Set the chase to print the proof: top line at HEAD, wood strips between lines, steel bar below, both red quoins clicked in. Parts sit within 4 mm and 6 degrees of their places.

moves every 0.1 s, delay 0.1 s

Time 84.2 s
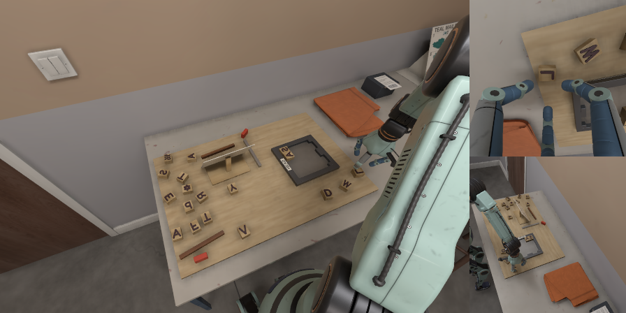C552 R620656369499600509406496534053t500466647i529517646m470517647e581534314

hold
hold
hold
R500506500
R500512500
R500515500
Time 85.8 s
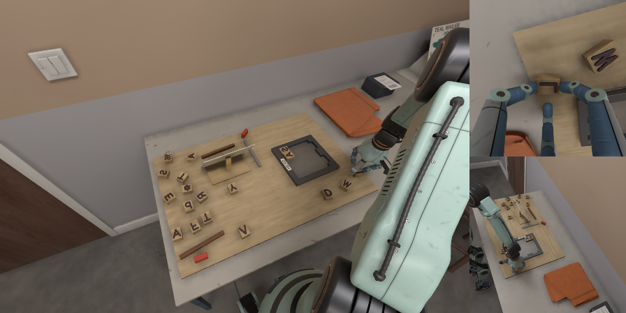C552 R620666369499600509406496534039t500473647i525515647m478513646e584539318

Rt500506498i493494498m505497498
R500499500500501500500
R500493500
R498485500500502500500i495494498
R492479500499510501500
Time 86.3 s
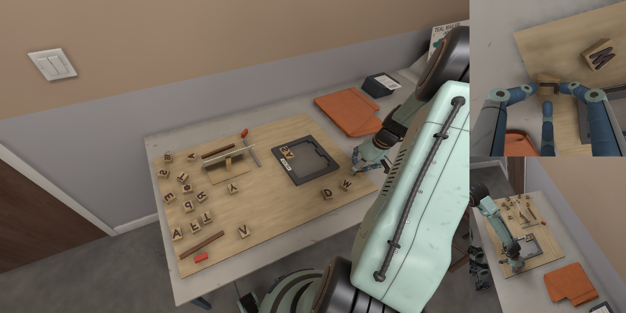C552 R620664369499600509407496535034t500474646i523515646m482510644e583538318

R485477501498521501500
R478481502498531501500
R472486503498539502500
R470491503497543502500
R469493503497544501500i496493497
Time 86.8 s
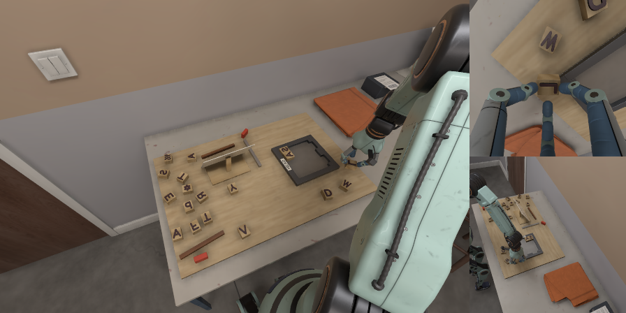C552 R609654370500600507437495577034t500474646i523515646m483510644e575531314

R470495503498544501500
R469497503498545501500
R469498502498545500500
R469498503498544499500
R469499503499544499500
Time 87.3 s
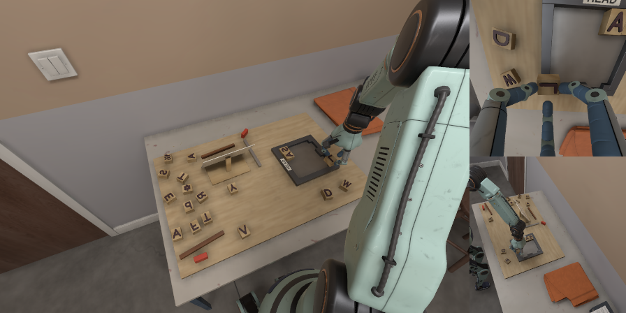C552 R592652371503600501514498599034t500474646i524515646m483510644e565528314

R468500503499545499500
R469501503499544499500
R470501503500544499500
R469502502500545498500
R470503502499543497500
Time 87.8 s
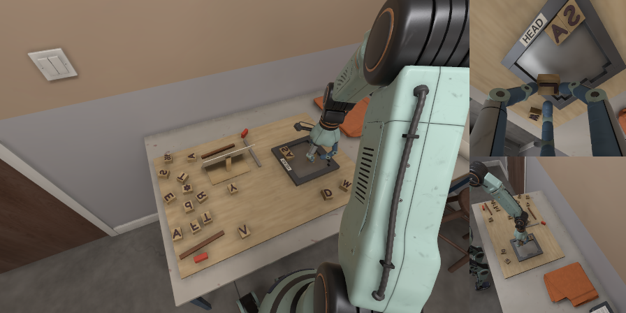C552 R575652373504600497583498556034t500474646i524515646m483510644e557528316

R473504503500538497500
R477505503500534498500
R482506502500527498500
R486508501500520498500
R491509500500512499500i496492498
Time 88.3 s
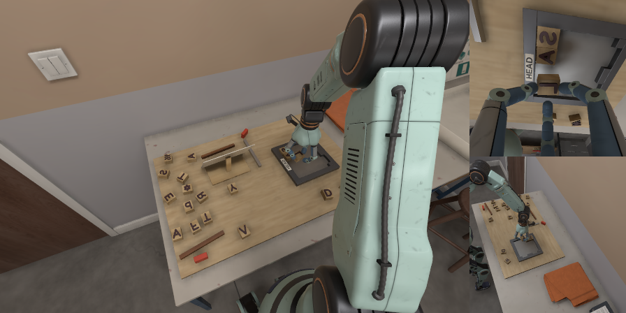C552 R562655374506600493600494498034t500474646i524515646m483510644e551530318

R497508500500506500500
hold
R500501500
hold
hold
hold
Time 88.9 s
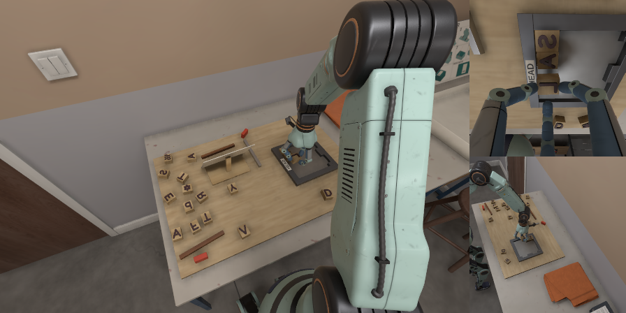C552 R561658374505600492599494489034t500474646i525514646m483510644e550531320

R500505501501501500500
R499509501502503501500
R499512500
R499512500
R499510501
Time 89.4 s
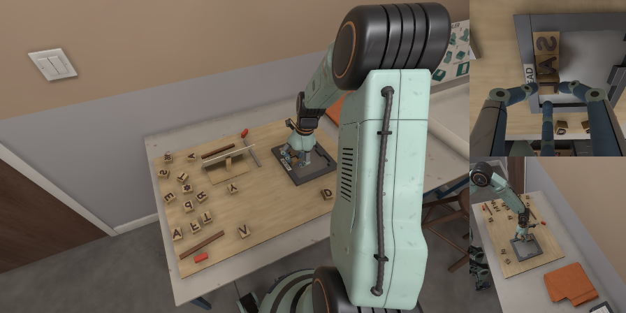C552 R560662374504600494599495487034t500474646i525514646m483510644e550533321

R499507501
R499504501
R499502501t500504499i496495498
Rt500501500i499498500
Rt500499500i501501500m499501500
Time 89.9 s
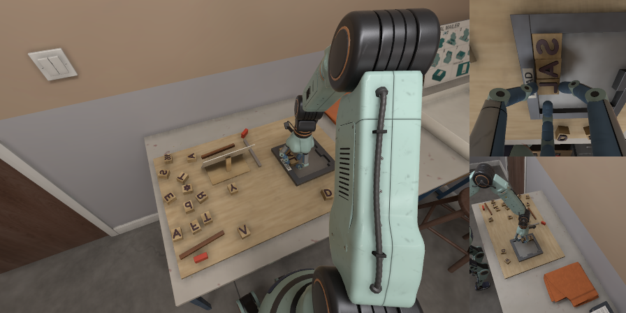C552 R560665374504600494599495487034t500473647i525514646m483510644e550535323

Rt500497500i503501500m497502500
Rt500496500i503501500
Rm497502500
Ri500499500m496502501
Ri499500500m495503502
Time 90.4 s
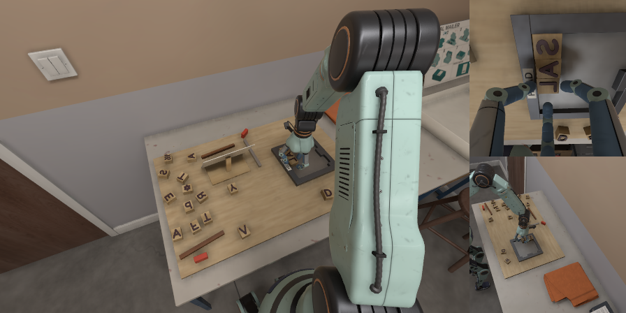C552 R560665374504600494599495487042t500469647i528516646m480512644e550535323

Rm495503502
Rm496502502
Rm497502501
Ri501500500
hold
R500499500
R499493500
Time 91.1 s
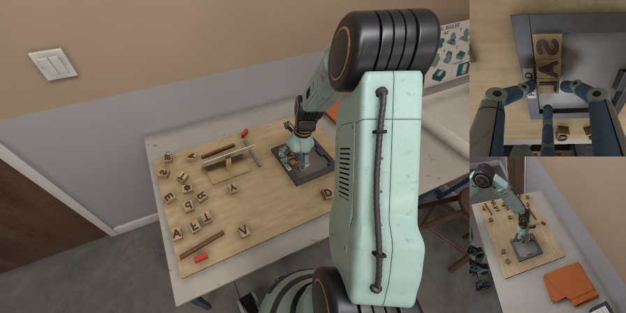C552 R560665374504600494599495487046t500469647i527516646m473516647e550535323

R497485499500498500500t500496500i502501500m497502500
R490480493500494500500
R480478486500488500500t500497500i502501500
R468481478500481501500
R459486472500476501500
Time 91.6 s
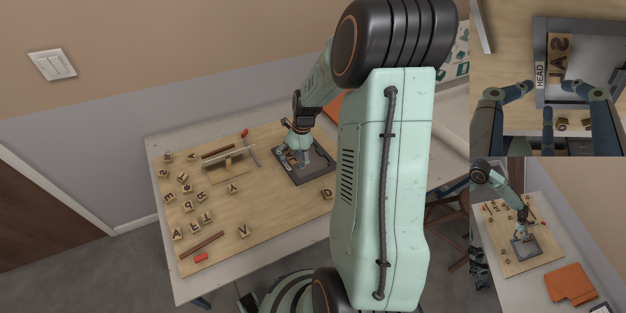C552 R555657372505600495600495496052t500465647i529517646m471517647e547529317

R455491469500474501500
R452493468500472501500
R452496468499472501500
R453497468499472501500
R453498469499472500500
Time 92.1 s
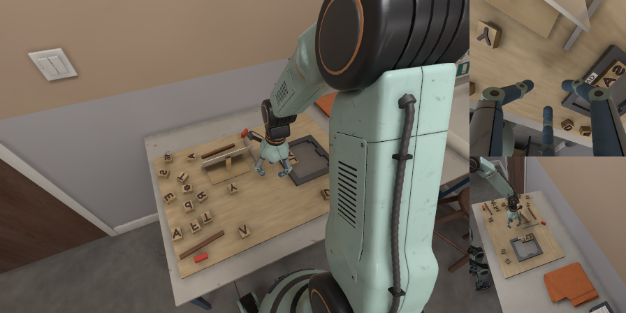C552 R531651355506600498590495544053t500465647i530517647m470518647e536520305

R452499468499472500500
R452501467499472500500
R452501468500472501500
R452502468499472500500
R454503469499473500500
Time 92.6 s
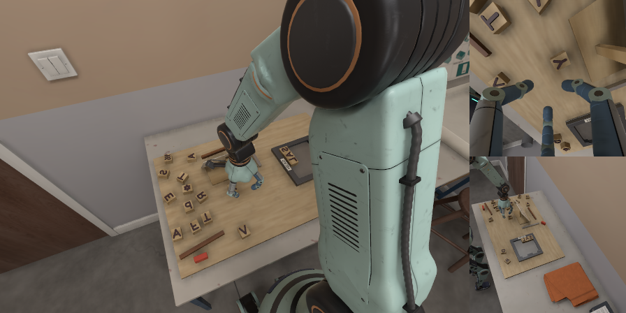C552 R505651338507600502555495583053t500465647i530517647m470518647e526517295

R459505473499476500500
R464506476499479500500
R471507481499483500500
R479509486499488500500
R488509493499493500500
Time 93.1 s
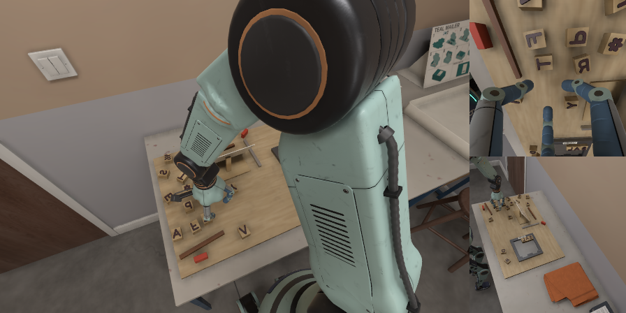C552 R484654324508600504515495599053t500465647i530517647m470518647e516518291

R495508497
hold
R500501500
hold
hold
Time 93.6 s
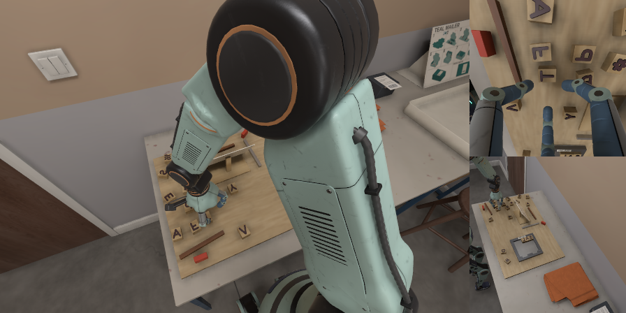C552 R481657322508600503509496600053t500465647i530517647m470518647e512520292

hold
R500506500
R500511500
R500515500501500501500
R500516500
R500514499
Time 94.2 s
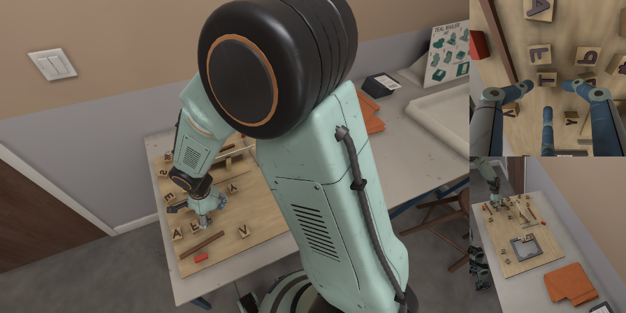C552 R481662322507600504509495599053t500465647i530517647m470518647e510522294

R500511500t500506500i496498500m504497500
R500507500
R500504500t500506500i496498500m504497500
Rt500505500i496498500m504498500
Rt500504500i496498500m504498500
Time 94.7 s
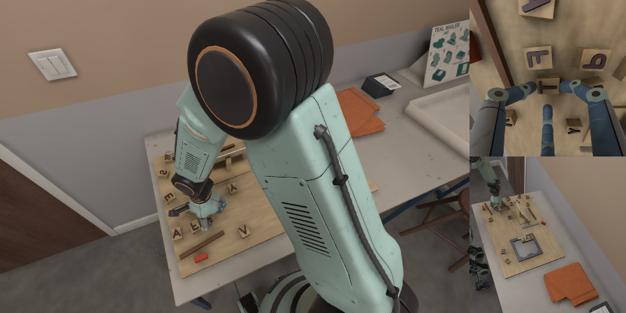C552 R481666322507600504509495599043t500471647i526515647m474515647e507525297

R500500500t500502500i499499500m501500500
Rt500504498i495496498m504498498
Rt500505497i494495497m505497497
Rt500507498i492494497m506496498
R500499500
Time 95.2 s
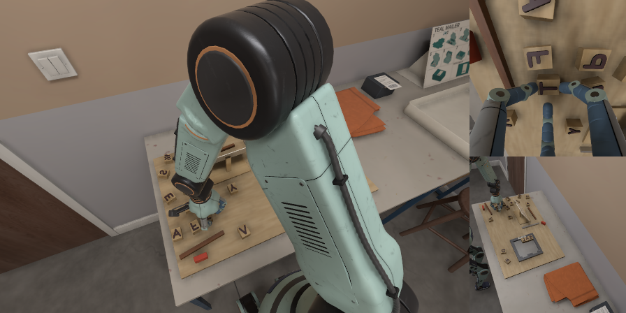C552 R481666322507600504509495599036t500474646i524515646m480512645e507525297

R500493500i494493498
R502486502500501500500i495493498
R511480506500506500500
R521477511500511500500
R533480518500518501500
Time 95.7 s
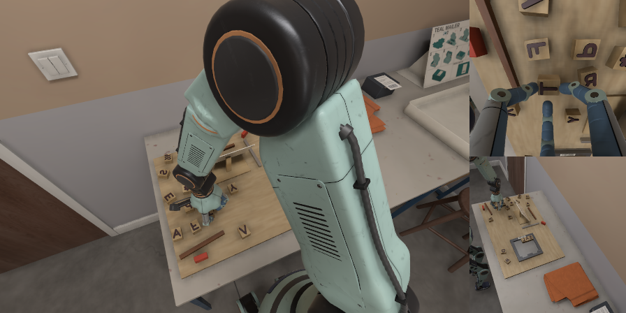C552 R484660323507600504515495599033t500474647i523516646m483510644e511522295

R543485524500524501500
R548490527500527501500
R550493528500529501500
R550495527500528501500i495492498
R550497527500528500500
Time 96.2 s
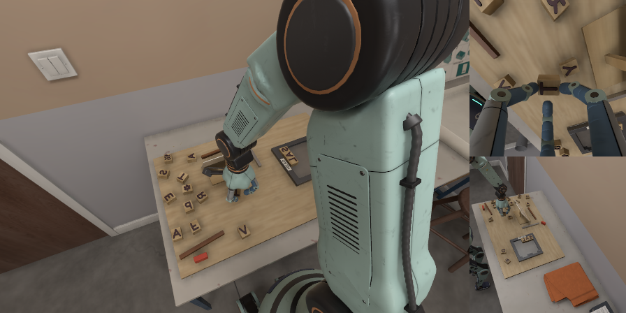C552 R508653337504600501558497581033t500474647i523516646m483510644e526517295

R550499528499528500500
R550500529499529500500
R550500528500528499500
R550500528500528499500
R550502527499528499500
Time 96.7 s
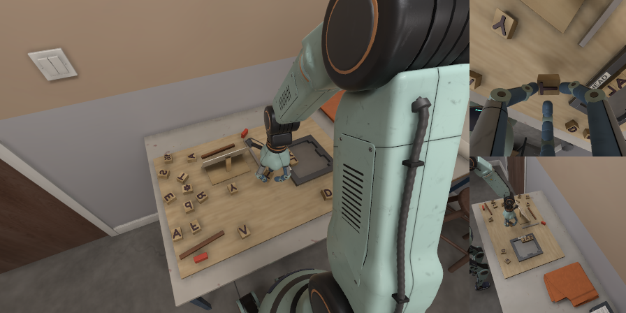C552 R535652352503600497591499540033t500474647i524516647m483510644e538518302

R548503527499527498500
R543505525500524498500
R538506522500521499500
R530507517499517499500
R522508512500512499500i495491497
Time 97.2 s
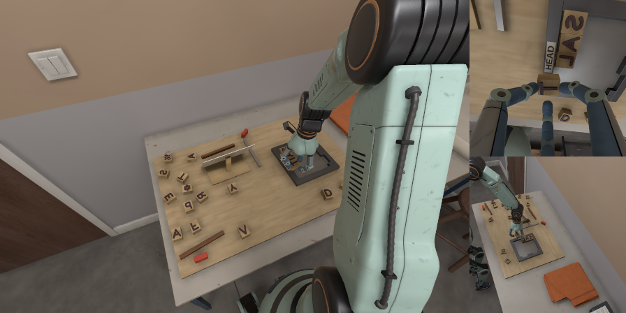C552 R559654365501600494600498496033t500474647i524516647m483510644e549524312

R512509507500507499500
R505508503500503499500
R501505501
hold
hold
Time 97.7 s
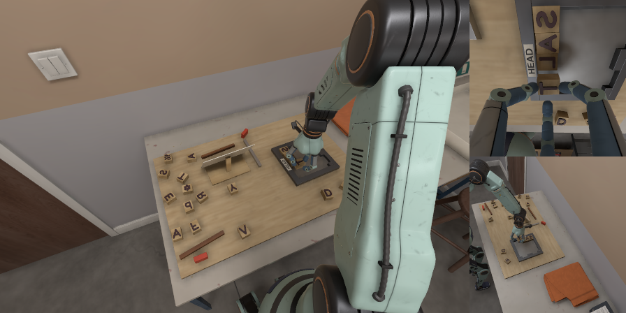C552 R564658367502600493599497487034t500474647i524515647m483510644e552528317

hold
hold
R500504500500500498500
R500508500499500497500
R499511501
R499512501
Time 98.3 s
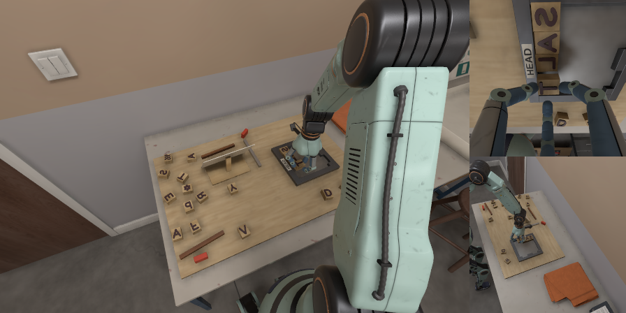C552 R564660367504600493599495487034t500474647i524515647m483510644e551529318

R499510500
R499507500
R499504501
R499502502t500504498i496494498
R499501501t500501499i499498499
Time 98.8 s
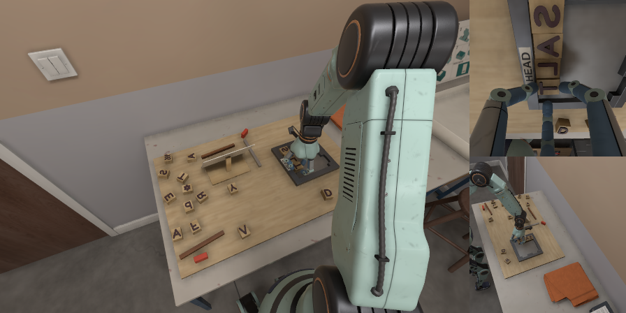C552 R563664368505600493599494487034t500474647i524515647m483510644e551532321

Rt500499500i501500500m499501500
Rt500497500i503501500m497502500
Rt500495500i504502500m495503500
hold
Rt500497500i501500500m495503501
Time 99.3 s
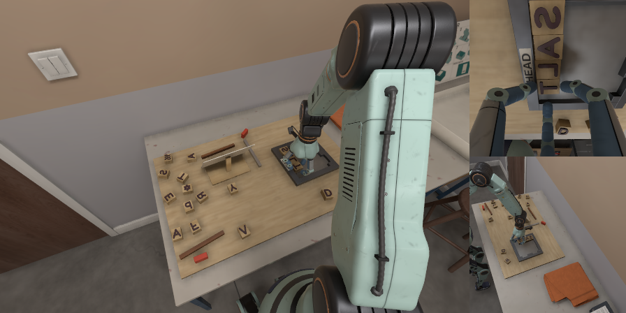C552 R563665368505600493599494487041t500470647i527517647m480512644e551532321

Rm496503502
Rm496502502
Ri499499500
Rm498501501
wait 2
R500492499m499501500
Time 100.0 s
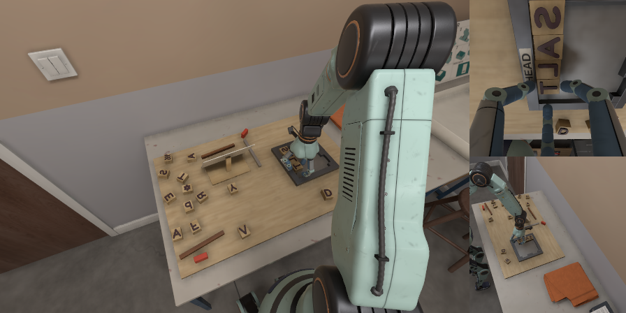C552 R563665368505600493599495487047t500468647i527516647m474515647e551532321

R499484496t500497500i503501500m497502500
R494478489
R486474481
R473475473498501499500
R462480468497502499500
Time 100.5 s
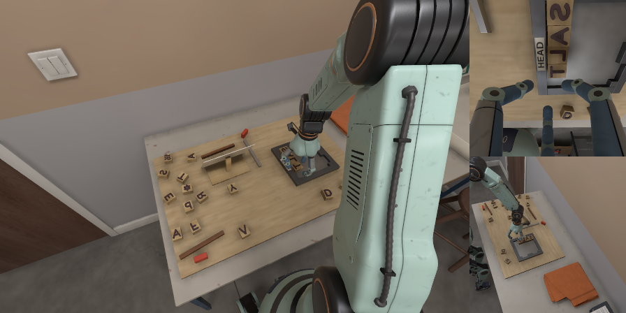C552 R558654362505600493599494487052t500465647i530517647m471517647e549525314

R454486469497502500500m499500500
R450490471497502500500
R447492472497502500500
R446494475497502500500
R444496477497502500500
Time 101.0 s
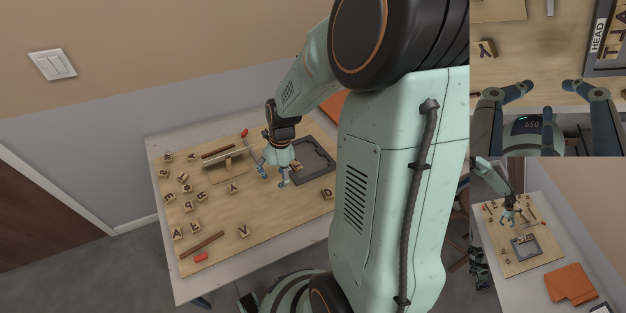C552 R532648345506599488598492484053t500465647i530517647m470517647e538517301

R443497479497502500500
R442498481497502500500
R442499483497502501500
R441501485497503501500
R440501488497503500500
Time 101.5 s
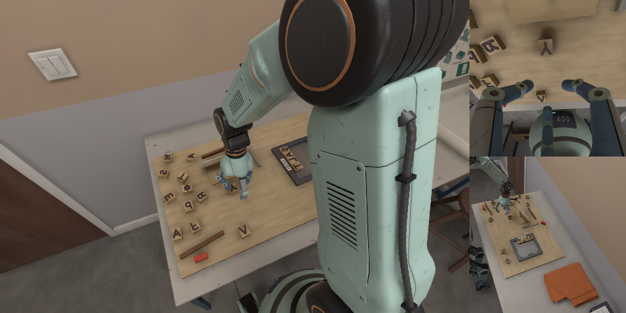C552 R501646335506598483598491480053t500465647i530517647m470517647e527517297

R438502490496502500500
R438504494497502500500
R441506499497503500500
R442507504497503500500
R450510512497502500500
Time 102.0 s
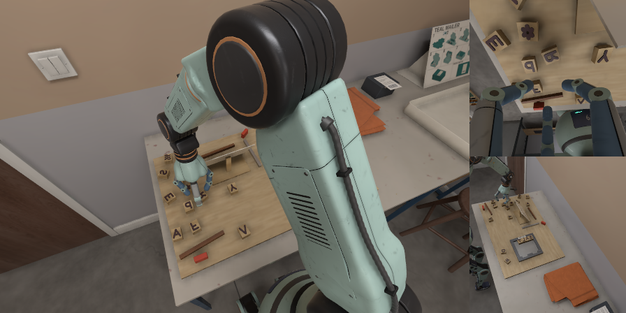C552 R469648331507597477596487477053t500465647i530517647m470517647e511526300

R460512518497502501500
R477514521
R490515521
R498512514500501500500
R500509506
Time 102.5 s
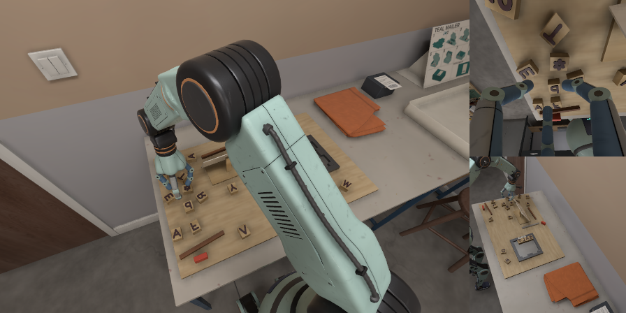C552 R454654340506596473596487475053t500465647i530517647m470517647e499540309

R501505502
hold
hold
hold
hold
R503502503
